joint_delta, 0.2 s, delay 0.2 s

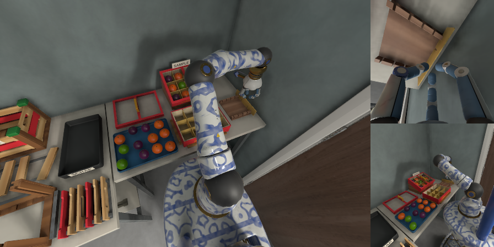R joints -4 61 -77 88 62 68 5, 476 -368 89, 8 -18 -98, 9 -98 18, 17, tips 0 -16 146, 14 8 147, -14 8 146. Torso joints 480. Base. Head -16 56. Camera 9 131 673, 54 -15 -83, -27 -96 0

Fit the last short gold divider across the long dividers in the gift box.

R525519516481514484495501t500499500i499501500m500500500 B500500500
